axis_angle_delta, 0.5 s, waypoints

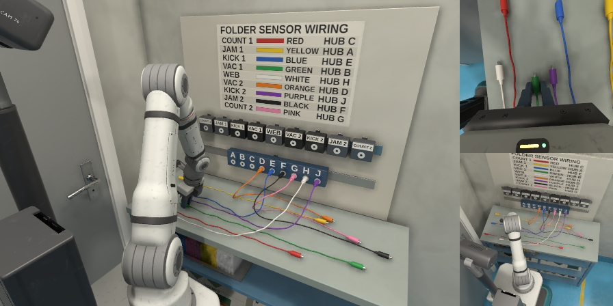R 426 268 16, -3 35 -94, 100 9 0, 17. Base. Camera -228 -434 671, 73 53 -43, 58 -82 -3

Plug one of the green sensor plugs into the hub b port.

position: 0.1 -0.1 0.7; rotation: 0.55 -0.03 -0.83 0.9; gripper: 0.0
base: 0.0 0.0 0.0
